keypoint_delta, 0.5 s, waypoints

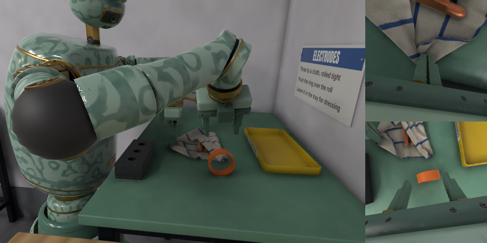R 99 191 553, 11 85 52, 99 -11 -3, 60. L -23 297 736, 1 100 0, -3 0 -100, 2. Base. Camera 1184, 1 30 95, 100 -3 0

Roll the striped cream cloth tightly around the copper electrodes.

R500500500500500500500500500 L497506500500501489500501511 B500500500
